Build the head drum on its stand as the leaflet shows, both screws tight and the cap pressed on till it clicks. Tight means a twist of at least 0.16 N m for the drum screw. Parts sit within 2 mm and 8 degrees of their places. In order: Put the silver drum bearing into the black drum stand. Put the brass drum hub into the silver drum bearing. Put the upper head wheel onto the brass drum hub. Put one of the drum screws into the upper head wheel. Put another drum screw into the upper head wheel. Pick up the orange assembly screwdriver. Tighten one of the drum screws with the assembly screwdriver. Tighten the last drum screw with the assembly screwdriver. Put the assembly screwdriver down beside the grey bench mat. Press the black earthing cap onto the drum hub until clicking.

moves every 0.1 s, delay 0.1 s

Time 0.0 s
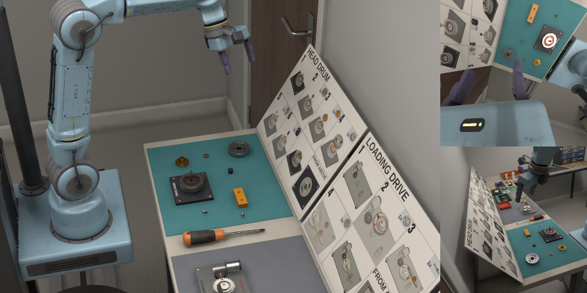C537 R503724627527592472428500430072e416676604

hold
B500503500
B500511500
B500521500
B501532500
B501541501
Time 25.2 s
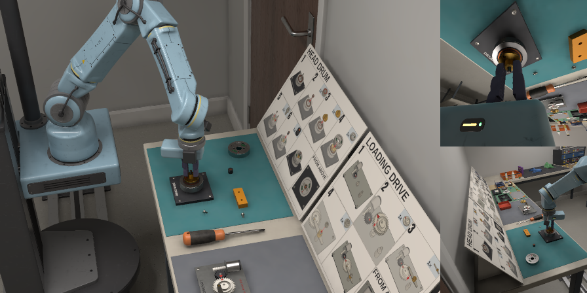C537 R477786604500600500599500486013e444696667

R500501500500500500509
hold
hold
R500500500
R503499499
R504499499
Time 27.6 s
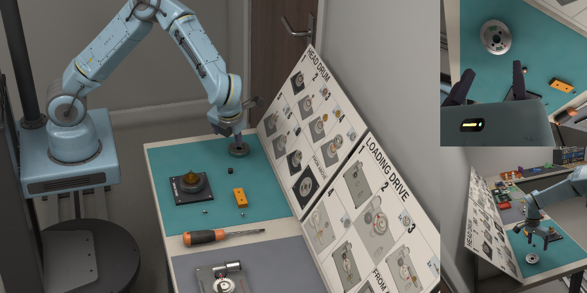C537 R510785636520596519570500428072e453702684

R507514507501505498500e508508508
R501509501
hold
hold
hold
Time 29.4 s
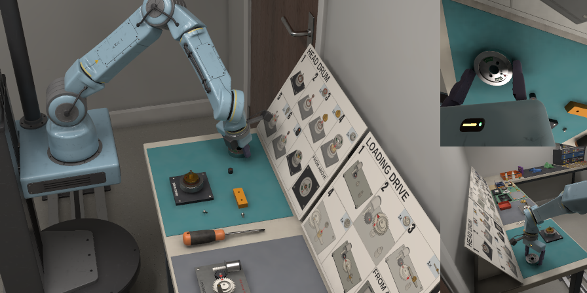C537 R513797639524595520564500424072e458708685

hold
hold
hold
hold
hold
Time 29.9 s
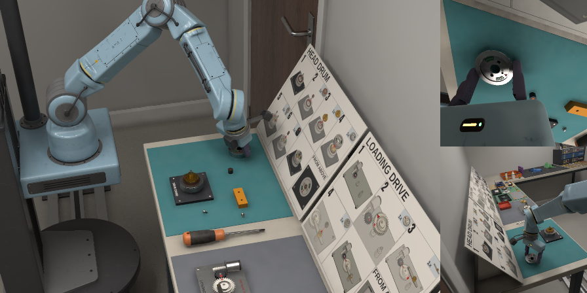C537 R513797639524595520564500424061e458708685

hold
hold
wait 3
R500493499
R498486497500502500500
R490480490500509500500
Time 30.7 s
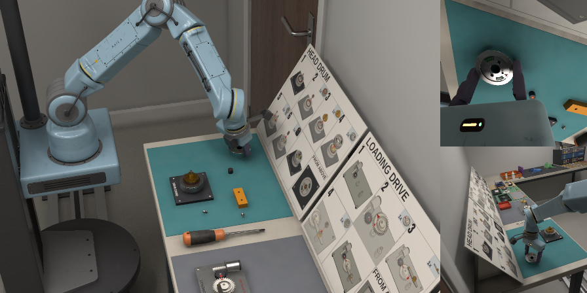C537 R512794638524595519563500423061e457706685

R482480482500516500500
R476482475500522500500
R473487471500525500500
R472489470500526500500
R472489470500527500500
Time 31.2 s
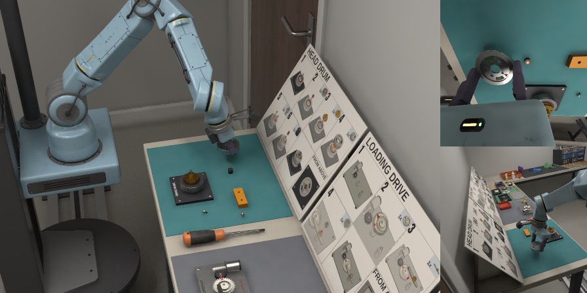C537 R501786627529595510533500406061e452701686

R472489470500527501500
R471489469500527501500e500501502
R471489469500526500500e501502501
R471489470500526500500e502502500
R471489470500526500500
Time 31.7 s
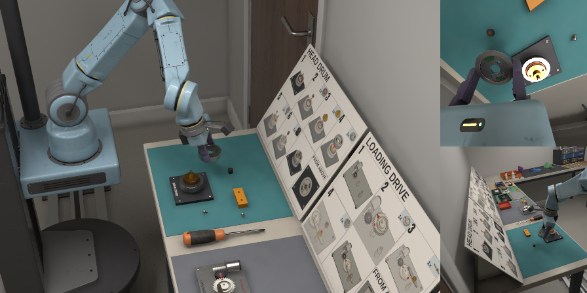C537 R485780611530595495483500401061e450700686

R471491471500525500500
R474498474500522500500
R480505480500518500500
R489511488499510501500
R496512496
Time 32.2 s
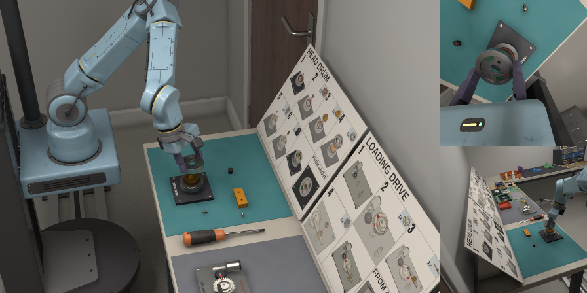C537 R471780598525595483445500417061e455704683

R500508500500500500500
hold
hold
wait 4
R500501500
R500502500
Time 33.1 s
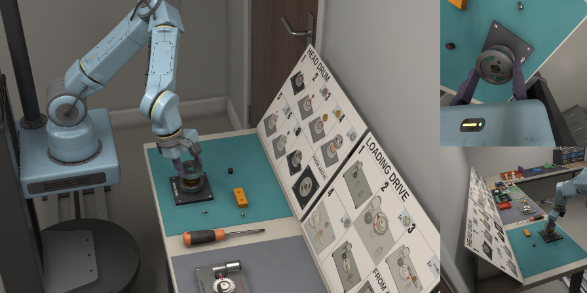C537 R471782597525595483445500417061e455705683

R500504501499501500500
R500504501
R500504501
R500504500
R500504500
